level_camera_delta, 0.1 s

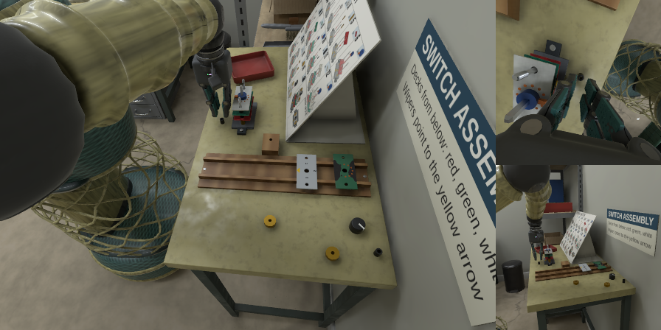R -113 478 558, -1 100 -1, -99 -1 12, 18. Camera 521, -7 80 60, 100 8 0

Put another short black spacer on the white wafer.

R501519501500500500498
